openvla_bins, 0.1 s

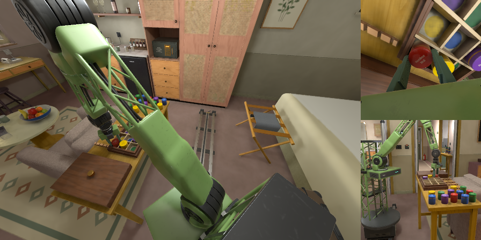R -450 158 839, 0 72 70, 86 -36 37, 49. Base. Camera 754, 0 -72 -70

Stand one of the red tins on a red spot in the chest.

128 128 128 128 128 128 157 128 128 128
